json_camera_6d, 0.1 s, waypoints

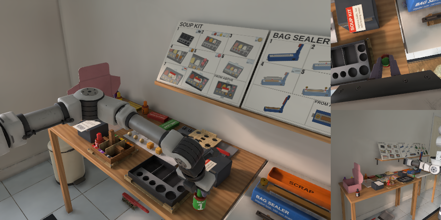R 117 267 753, 26 69 68, 76 29 -58, 20. Base. Camera 660, 3 -90 -44
{"arm": {"position": [0.117, 0.267, 0.753], "rotation": [0.600, -0.664, 0.445, 0.757, 0.294, -0.583], "gripper": 0.020}, "base": [0.000, 0.000, 0.000]}

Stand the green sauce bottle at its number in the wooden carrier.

{"arm": {"position": [0.089, 0.229, 0.740], "rotation": [0.599, -0.669, 0.440, 0.759, 0.299, -0.579], "gripper": 0.000}, "base": [0.000, 0.000, 0.000]}
